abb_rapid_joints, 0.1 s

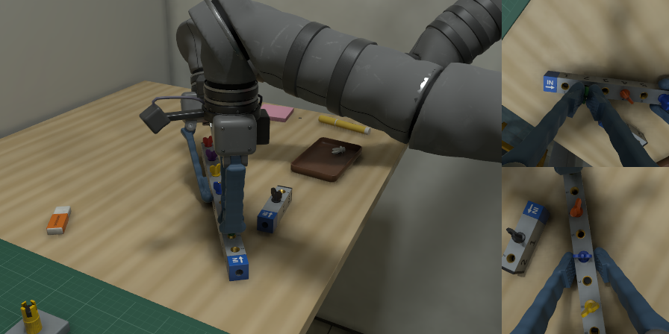R joints 43 -2 11 65 145 144 32, 629 -157 820, -2 50 -86, 100 3 -1, 24. L joints 62 -5 -52 53 86 -125 87, 625 -27 851, 0 0 -100, 0 -100 0, 4. Camera 686 507 1207, -14 -88 -46, -99 15 1
T_ROB_R: MoveAbsJ [42.7,-2.5,11.5,65.3,145.1,143.5,32.3], vmax, fine, tool0;
T_ROB_R: g_MoveTo 24.1;
T_ROB_L: MoveAbsJ [62.0,-4.9,-51.6,53.1,86.5,-125.1,87.1], vmax, fine, tool0;
T_ROB_L: g_MoveTo 4.1;

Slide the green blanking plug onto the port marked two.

T_ROB_R: MoveAbsJ [42.7,-2.4,11.4,65.3,145.1,143.6,32.2], vmax, fine, tool0;
T_ROB_R: g_MoveTo 0.0;
T_ROB_L: MoveAbsJ [61.8,-5.0,-51.7,52.8,86.0,-124.5,86.5], vmax, fine, tool0;
T_ROB_L: g_MoveTo 0.0;
